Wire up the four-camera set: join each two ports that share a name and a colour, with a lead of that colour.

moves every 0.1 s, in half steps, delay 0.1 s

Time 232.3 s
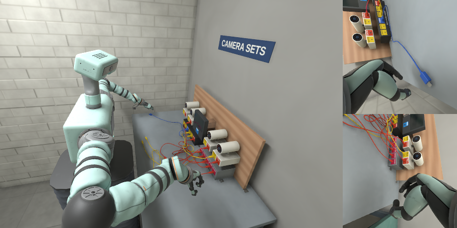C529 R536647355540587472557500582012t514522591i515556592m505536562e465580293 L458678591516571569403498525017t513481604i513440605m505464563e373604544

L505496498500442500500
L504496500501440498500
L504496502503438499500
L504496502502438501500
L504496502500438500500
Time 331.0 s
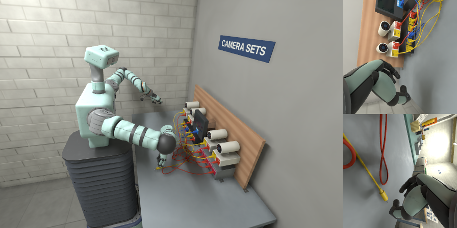C529 R488686424453587486528500404012t514523591i514556591m505537562e499615387 L476647558508588548401500516012t514477590i514443591m506464562e398592592

R499506497500496500500
hold
hold
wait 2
R499498497
R500500496
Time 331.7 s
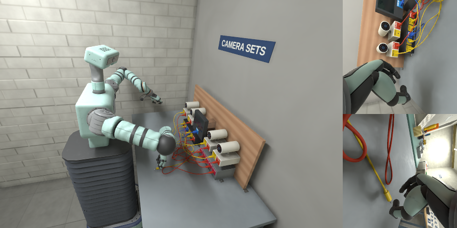C529 R488687424454587485530500405012t514523591i514556591m505537562e499616388 L476647558508588548401500516012t514477590i514443591m506464562e398592592

hold
R499498497
hold
hold
R500512500501498498500
R500526500501496498500
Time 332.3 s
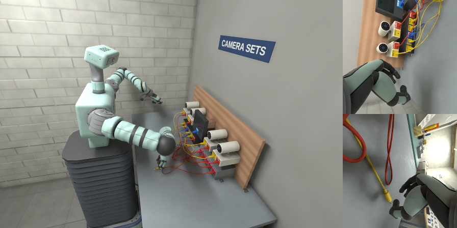C529 R489689424454588485531500405012t514523591i514556591m505537562e498617387 L476647558508588548401500516012t514477590i514443591m506464562e398592592

R500526500
R498522499t500503500i500497500
R498516499t500505500i500495500
R499512497
Ri501495500
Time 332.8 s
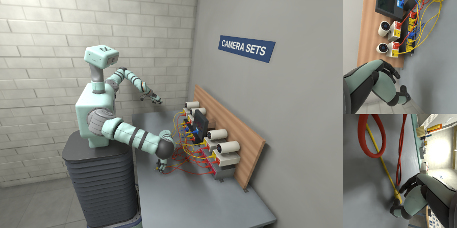C529 R489695424454588485532500405006t514526591i515553592m505537562e497622388 L476647558508588548401500516012t514477590i514443591m506464562e398592592

Ri500495500
Rt500501500
Rt500497500i500499500
Rt501503497i501495497m500500499
Rt502510494i502490494m500500497
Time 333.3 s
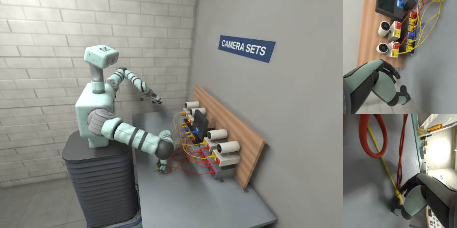C529 R489695424454588485532500405005t514526590i515549591m505537562e497622388 L476647558508588548401500516012t514477590i514443591m506464562e398592592

R498500499t502515492i503487492
Rt501509496i502492496m500500497
Rt501508497m500500497
Rt501510496i502491496
Rt501511495i501489495m500500497
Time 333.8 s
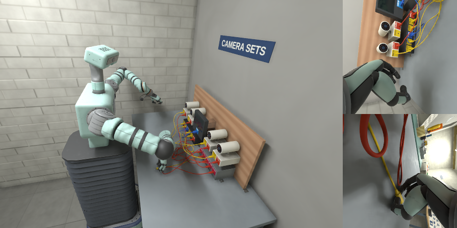C529 R489695424455588485532500405002t515528589i517548591m505537557e497622388 L476647558508588548401500516012t514477590i514443591m506464562e398592592

R495500502t501513494i501487493
R480496511500504500500t502514493i501487492m500500498
R464494523500510500500m500500498
R451490537502516501500t502513494i502488493m500500498
R445490550502522501500t501508497i501492496m500500498
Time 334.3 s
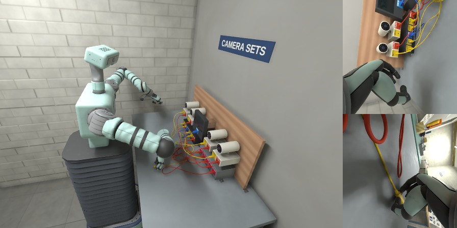C529 R482694429454588488525500403002t515529590i515548591m505537554e498622392 L476647558508588548401500516012t514477590i514443591m506464562e398592592

R442492568499530502500m500501498
R447494582499534502500t501509496i502491495
R456496590502538501500t502511495i503489494
R469496596502540501500t502513493i503487492
R483492599502544501500t502514492i503486491
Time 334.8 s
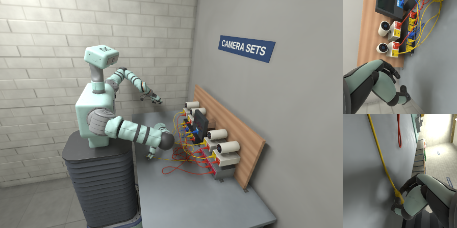C529 R469693452452588503493500400002t515528590i515548591m505538552e498625409 L476647558508588548401500516012t514477590i514443591m506464562e398592592

R496488599502548501500t502515492
R510482596502550501500i503486491
R520474594503552499500
R531468590503554499500
R539462585503556499500
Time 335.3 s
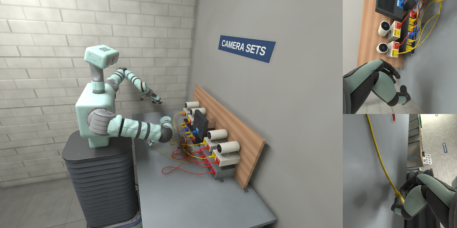C529 R472688480459588525448500415002t515529590i516548591m505538552e496625423 L476647558508588548401500516012t514477590i514443591m506464562e398592592

R547452577503556499500
R549446572503556499500e498492519
R554442567503556499500e494508513
R558442562502558501500e494508515
R564446558500560500500e494500515
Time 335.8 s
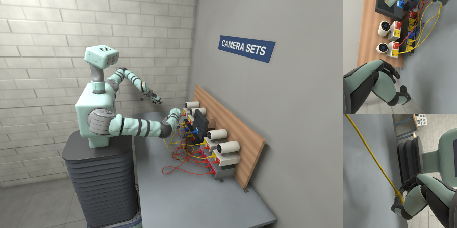C529 R486674501477587543412500453002t515529590i516548591m505538552e494624428 L476647558508588548401500516012t514477590i514443591m506464562e398592592

R566448555501558498500e495498517
R559454545503552499500e495496515
R552462536503544499500
R541470527501536498500
R530478517501526498500
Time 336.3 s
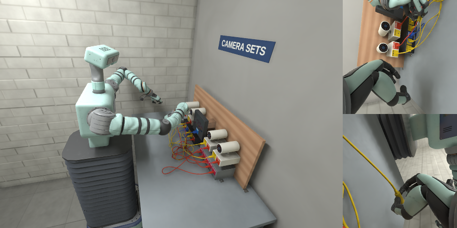C529 R502664514498588548400499496002t515529590i516548591m505538552e493621432 L476647558508588548401500516012t514477590i514443591m506464562e398592592

R515486506t501512494i502488492
Rt501507497i502491495
Rt501506498i501493496
hold
hold
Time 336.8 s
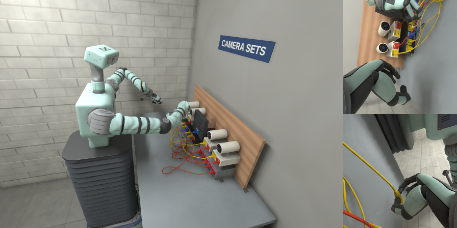C529 R504663515501587549400500501002t515528590i516548592m505538552e494620432 L476647558508588548401500516012t514477590i514443591m506464562e398592592

hold
hold
R498496499500502500500
R498496504500504500500
R499496508
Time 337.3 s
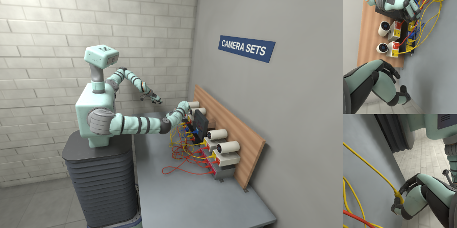C529 R504663516501587548400500503003t515528590i516548592m505538552e493620433 L476647558508588548401500516012t514477590i514443591m506464562e398592592

R499494508501504498500
R497494507
R497496507500504500500
R499496508
R499494508500504500500
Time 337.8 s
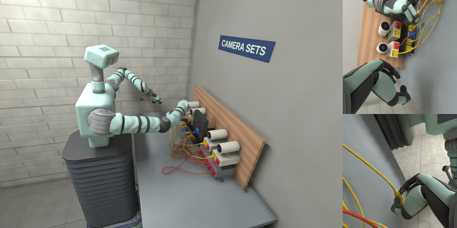C529 R504662519503587548400500506003t515528590i516548592m505538552e492620435 L476647558508588548401500516012t514477590i514443591m506464562e398592592

R499494508
R499494508500504500500
R499494508
R499496508503504499500
R497496507503504499500
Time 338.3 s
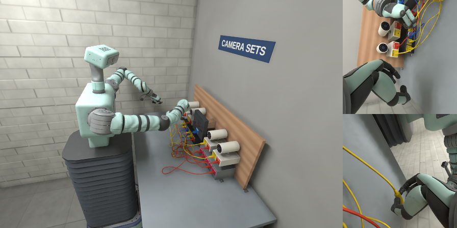C529 R504662522505587549400500509003t515528590i516548592m505538552e491619438 L476647558508588548401500516012t514477590i514443591m506464562e398592592

R497494507500504500500
R499494508500504500500
R498494510500504500500
R496494509500504500500
R497496507
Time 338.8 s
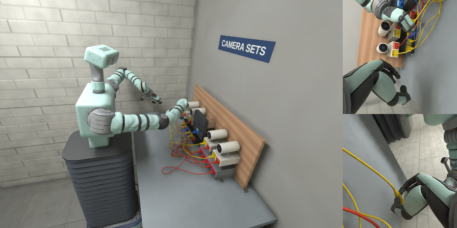C529 R504661525506587548401500513003t515528590i516548592m505538552e490618440 L476647558508588548401500516012t514477590i514443591m506464562e398592592

R499496506500504500500
R499494508
R499494508501504498500
R497494507501504498500
R497494507500504500500
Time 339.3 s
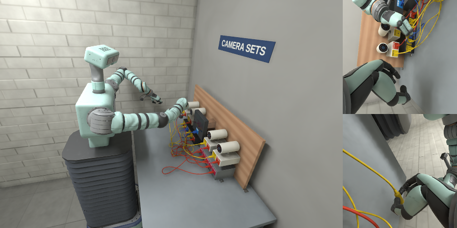C529 R504661528508587548401500516003t515528590i516548592m505538552e489617443 L476647558508588548401500516012t514477590i514443591m506464562e398592592

R499494508500504500500
R499496508500504500500
R497496507500504500500
R497494507
R497494507501504498500
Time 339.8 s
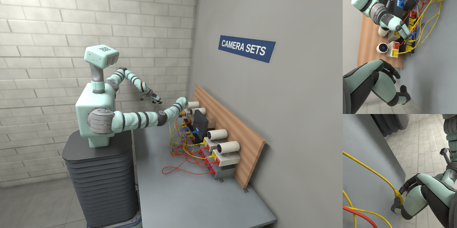C529 R504660531509588547402500519003t515528590i516548592m505538552e487616446 L476647558508588548401500516012t514477590i514443591m506464562e399592592

R499494508
R499494506500504500500
R497496507500504500500
R497496507502504501500
R497494507502504501500
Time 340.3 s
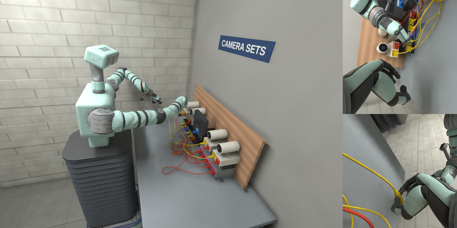C529 R504660534511587547403500523003t515528590i516548592m505538552e485615449 L476647558508588548401500516012t514477590i514443591m506464562e399592592

R497494507500504500500
R499494508e487484520
R499494506501504498500e493484516
R498494504e493492510
Re495498507
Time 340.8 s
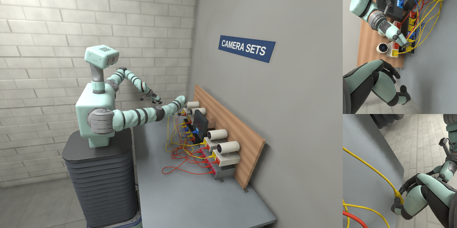C529 R505659537513587547403500526003t515528590i516548592m505538552e483612452 L476647558508588548401500516012t514477590i514443591m506464562e399592592

hold
hold
hold
hold
R494496493
R494494493
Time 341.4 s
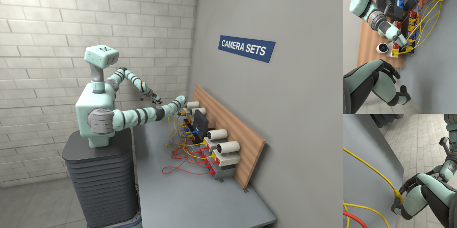C529 R504659537513587547404500526003t515528590i516548592m505538552e484613452 L476647558508588548401500516012t514477590i514443591m506464562e399592592

hold
hold
hold
R506496485499514502500
R518496475497530501500
R528498466497540501500
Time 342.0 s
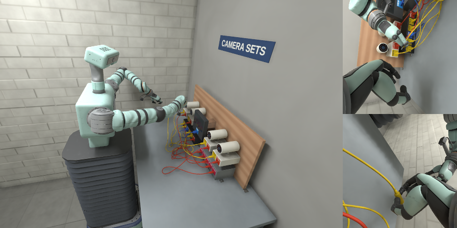C529 R506659536516588545406500534003t515528590i516548592m505538552e489614444 L476647558508588547401500516012t514477590i514443591m506464562e399592592

R534498462497546503500
R539498460497552503500
R543498462497556503500t502508496i502491494e527478444
R548500466498556504500t501510495i502490493e520470459
R550502471498556505500t502512494i502488492
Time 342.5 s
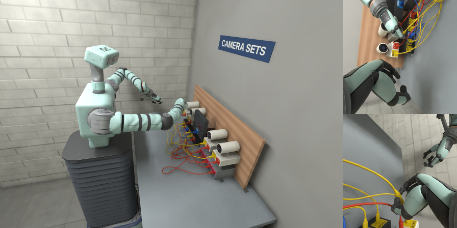C529 R518659526533590530432500574002t515528590i517547591m505538552e498610428 L476647558508588548401500516012t514477590i514443591m506464562e398592592

R548508480498552505500t501510496i500489493
R547514488498546504500t501506498i500493496
R541514492498538504500t501508497i500491495
R529512493498528504500t502510496i500490493
R515506496499516502500t501509496i501491494
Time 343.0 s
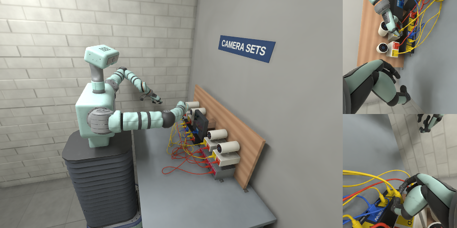C529 R531664522538592512469500595003t515528590i515547591m505538552e498606428 L476647558508588548401500516012t514477590i514443591m506464562e398592592

Rt501507498i501493496
hold
hold
R510496502497496501500t501507497
R517498505498494505500
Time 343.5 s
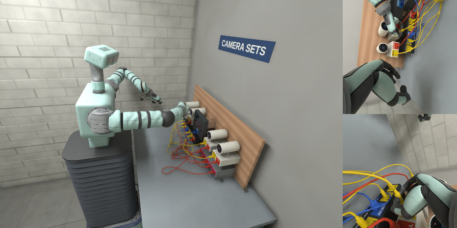C529 R533664521538592510473500596003t515528591i515548592m505538552e497607430 L476647558508588548401500516012t514477590i514443591m506464562e398592592

R511500505t501508496i502492495
R506498501t501510496i502491494
R507496499t501508496
R505496498t501507497i501493495
hold
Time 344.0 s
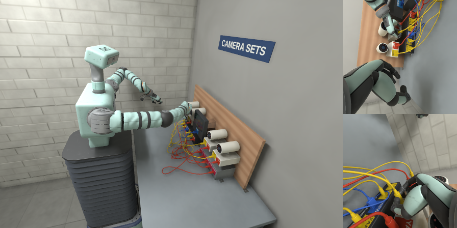C529 R536665523535593510471500596003t515528591i515547591m505538552e495610434 L476647558508588548401500516012t514477590i514443591m506464562e398592592

R501496498
hold
hold
Rt500508496i502491495
Rt500510496i502490495
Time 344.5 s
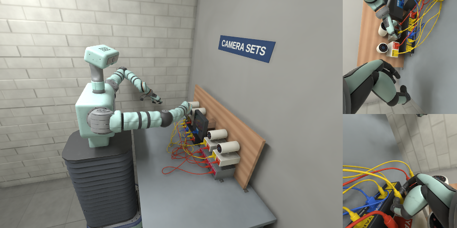C529 R536665523535593510471500596003t516528591i515548591m505538552e495610434 L476647558508588548401500516012t514477590i514443591m506464562e398592592

Rt500510495i502490494
Rt500507497i501493496
R503496497i500492495
R508494497
R510494498t500509496i501491494
